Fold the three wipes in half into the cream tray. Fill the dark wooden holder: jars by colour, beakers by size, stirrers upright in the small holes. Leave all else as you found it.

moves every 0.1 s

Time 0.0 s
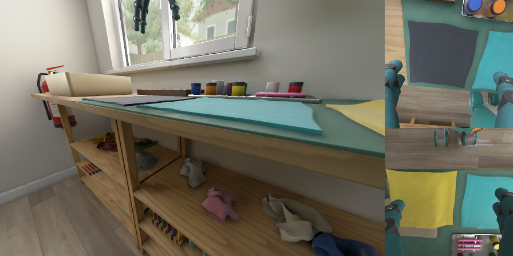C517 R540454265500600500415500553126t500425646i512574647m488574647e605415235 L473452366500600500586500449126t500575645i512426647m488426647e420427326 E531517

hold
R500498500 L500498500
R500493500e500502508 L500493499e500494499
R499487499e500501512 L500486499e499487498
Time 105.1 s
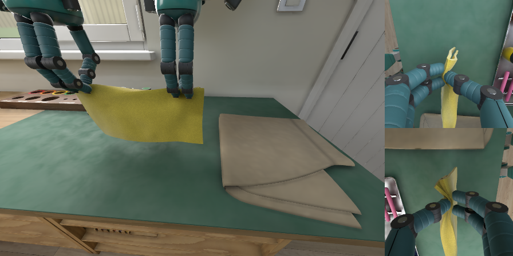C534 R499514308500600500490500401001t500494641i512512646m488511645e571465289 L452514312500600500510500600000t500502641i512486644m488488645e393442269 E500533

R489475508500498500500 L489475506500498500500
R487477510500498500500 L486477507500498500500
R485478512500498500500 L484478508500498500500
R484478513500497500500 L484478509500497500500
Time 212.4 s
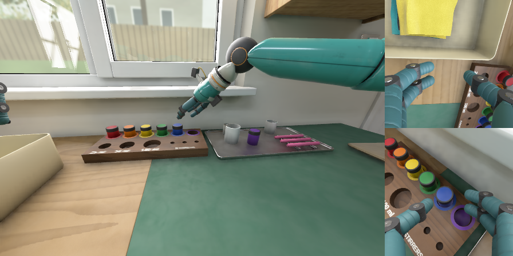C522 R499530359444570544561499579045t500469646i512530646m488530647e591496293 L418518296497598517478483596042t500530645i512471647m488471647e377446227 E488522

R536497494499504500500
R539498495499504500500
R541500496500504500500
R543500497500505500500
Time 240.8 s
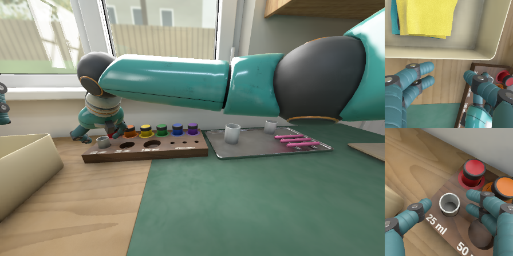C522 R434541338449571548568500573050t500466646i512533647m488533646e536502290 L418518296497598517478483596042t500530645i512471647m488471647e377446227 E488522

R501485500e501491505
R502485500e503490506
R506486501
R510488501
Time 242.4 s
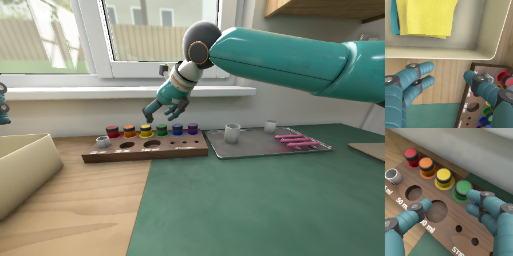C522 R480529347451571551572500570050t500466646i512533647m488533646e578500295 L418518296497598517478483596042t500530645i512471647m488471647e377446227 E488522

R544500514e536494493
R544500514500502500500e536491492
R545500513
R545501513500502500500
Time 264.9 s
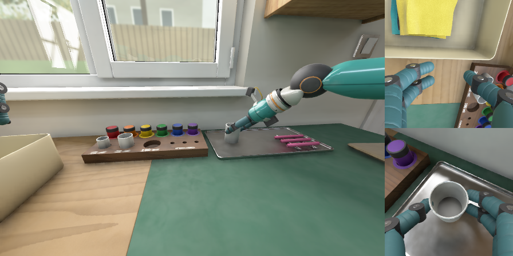C522 R540543358454571554576500565046t500469645i512531647m488531646e620496274 L418518296497598517478483596042t500530645i512471647m488471647e377446227 E488522

R500488500
R500484500
R499482500
R496481499
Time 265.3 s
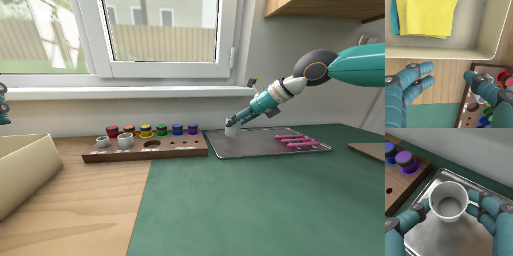C522 R540536358454571554576500565046t500469645i512531647m488531646e620493275 L418518296497598517478483596042t500530645i512471647m488471647e377446227 E488522

R491484497
R485487495
R479489493500499500500
R473492491e489500511
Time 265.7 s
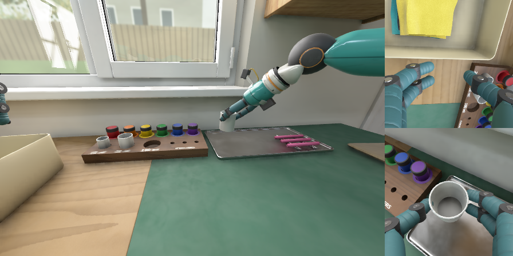C522 R532531355454571554576500565046t500469645i512531647m488531646e618492277 L418518296497598517478483596042t500530645i512471647m488471647e377446227 E488522

R468494490500498500500
R467497489
R466497489500498500500
R465498489
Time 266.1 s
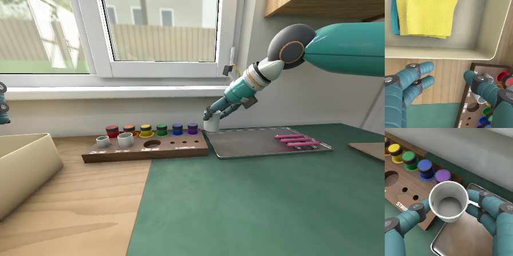C522 R518529351452571552574500567046t500469645i512531647m488531646e611494283 L418518296497598517478483596042t500530645i512471647m488471647e377446227 E488522

R464499490500499500500
R462501490500499500500
R462502490500499500500e472507513
R462503490500499500500e471506512
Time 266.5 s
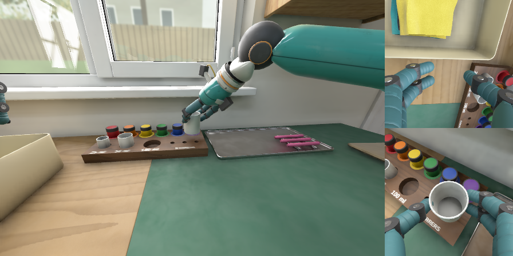C522 R501529346452571552573500568046t500469645i512531647m488531646e599498288 L418518296497598517478483596042t500530645i512471647m488471647e377446227 E488522

R462503491500499500500e469507511
R462504491500499500500e468508510
R463503491e469507509
R466504492500499500500e471506507
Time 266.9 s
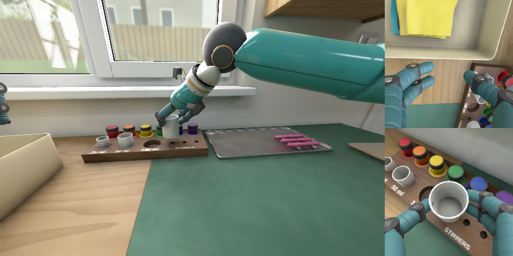C522 R484531342451571551572500569046t500469645i512531647m488531646e585501293 L418518296497598517478483596042t500530645i512471647m488471647e377446227 E488522

R471504494e474504505
R477505497
R481505498
R486506500
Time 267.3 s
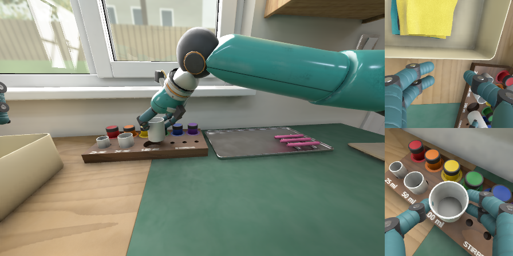C522 R475533341451571551572500569046t500469645i512531647m488531646e575503294 L418518296497598517478483596042t500530645i512471647m488471647e377446227 E488522

R489506501
R492506501
R493505501
R496503501
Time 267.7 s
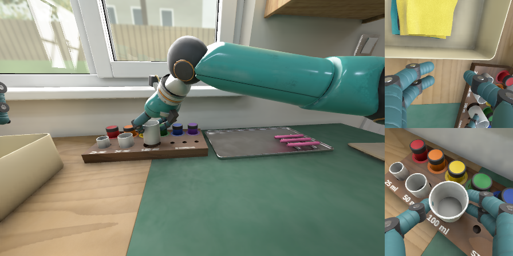C522 R471536342451571551572500569046t500469645i512531647m488531646e571504294 L418518296497598517478483596042t500530645i512471647m488471647e377446227 E488522

R497501500
R499501500
hold
hold
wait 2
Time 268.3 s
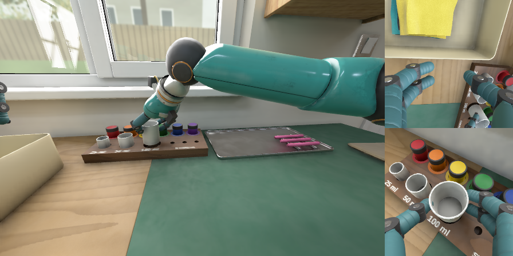C522 R471536342451571551572500569046t500469645i512531647m488531646e571504294 L418518296497598517478483596042t500530645i512471647m488471647e377446227 E488522

hold
R500502500
R501503500
R501504499
R500504499
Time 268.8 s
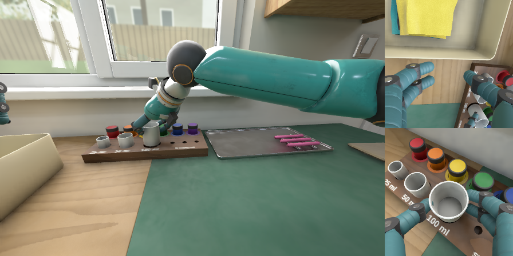C522 R471537342451571551572500569046t500469645i512531647m488531646e571505294 L418518296497598517478483596042t500530645i512471647m488471647e377446227 E488522

R499504500
R500504500
R500504500
R500504500
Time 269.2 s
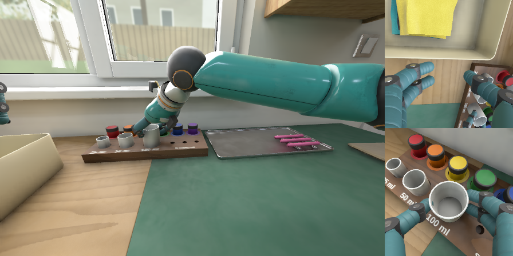C522 R471539341451571551572500569046t500469645i512531647m488531646e571506293 L418518296497598517478483596042t500530645i512471647m488471647e377446227 E488522

R500504500
R500504500
R500504500
R500505500
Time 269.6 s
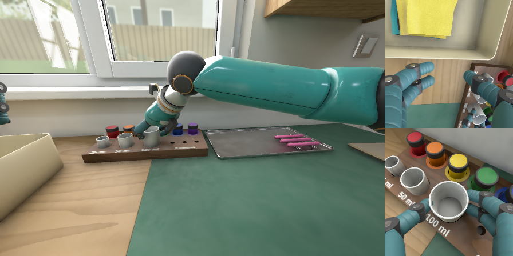C522 R471541342451571551572500569046t500469645i512531647m488531646e571507293 L418518296497598517478483596042t500530645i512471647m488471647e377446227 E488522

R500504500
R500503500
hold
hold
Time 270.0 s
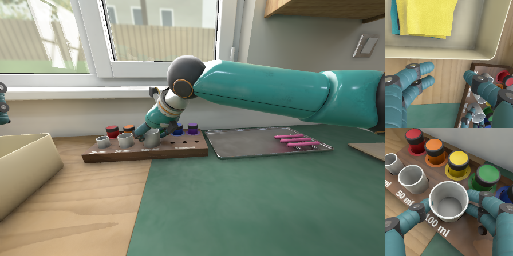C522 R471542342451571551572500569046t500468645i512531647m488531647e571508293 L418518296497598517478483596042t500530645i512471647m488471647e377446227 E488522

hold
Rt500503500i500497500m500498500
Rt500501500i500499500m500499500
Rt500499500i500502500m500502500
Rt500497500i500503500m500503500
Rt500496500i500504500m500504500
Rt500495500i500504500m500504500
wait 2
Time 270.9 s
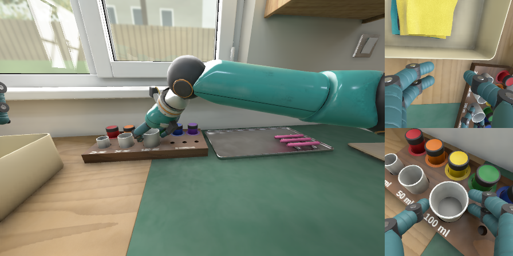C522 R471542342451571551572500569057t500462646i512536647m488536647e571508293 L418518296497598517478483596042t500530645i512471647m488471647e377446227 E488522

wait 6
R500499500
R500497500
R500494500
R500491500
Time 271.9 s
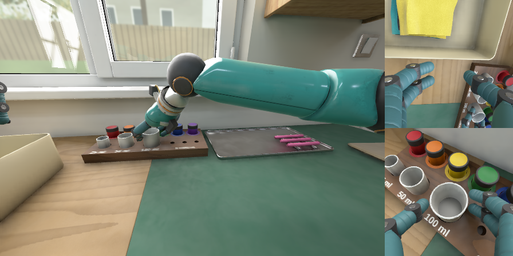C522 R471541342451571551572500569057t500462646i512537647m488536647e571507293 L418518296497598517478483596042t500530645i512471647m488471647e377446227 E488522

R500488500e502491504
R500486500
R501485500
R503486500500499500500
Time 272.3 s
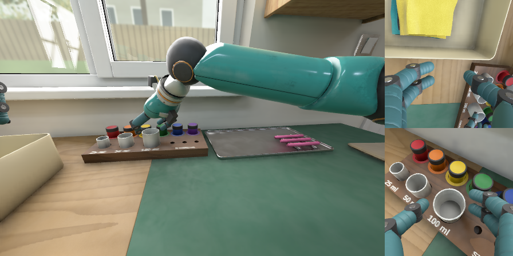C522 R471535341451571551572500569057t500462646i512537647m488536647e571504294 L418518296497598517478483596042t500530645i512471647m488471647e377446227 E488522

R507487502
R512488503500499499500
R518490503499498499500
R523491504499498499500
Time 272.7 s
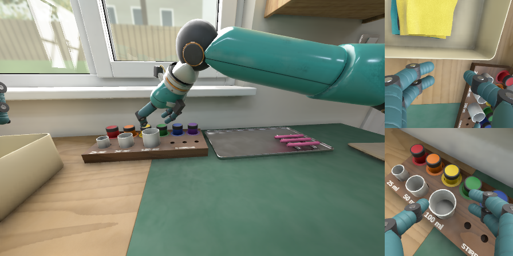C522 R476530342451571549570500571057t500462646i512537647m488536647e576501295 L418518296497598517478483596042t500530645i512471647m488471647e377446227 E488522

R528494505498498499500
R532495506498497498500e528488497
R535496507498495497500e529485496
R537497507497495495500e528486495
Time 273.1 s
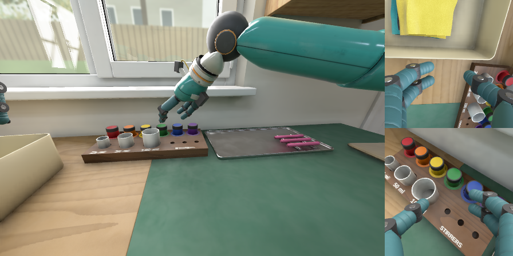C522 R490527345450574545567499574057t500462646i512537647m488536647e588496294 L418518296497598517478482596042t500530645i512471647m488471647e377446227 E488522

R538499507497494494500e526486495
R540501507497492493500
R542501508496491492500
R543502508496491491500
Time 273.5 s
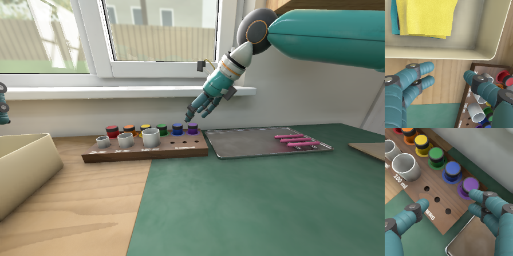C522 R508527347454581536558497582057t500462646i512537647m488536647e599490291 L418518296497598517478483596042t500530645i512471647m488471647e377446227 E488522

R543502508496491490500
R543503507496491490500
R543502508496491490500
R544503508496491490500
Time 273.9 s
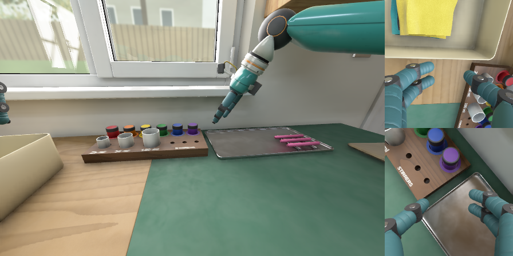C522 R527529350462589525545495589057t500462646i512537647m488536647e605485289 L418518296497598517478483596042t500530645i512471647m488471647e377446227 E488522

R544502508496491490500
R543503507496491490500
R543503507496490491500
R542503508496490491500
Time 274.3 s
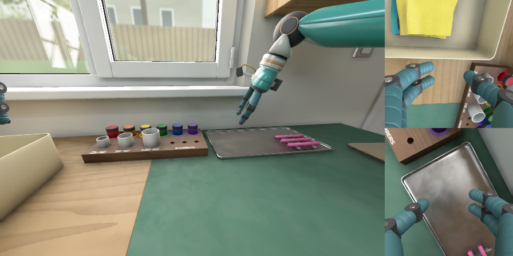C522 R546530353472595514531495595057t500462646i512537647m488536647e609482287 L418518296497598517478483596042t500530645i512471647m488471647e377446227 E488522

R543502508496491490500
R543502507496491490500
R542504507496491490500e498490502
R539505507497491490500
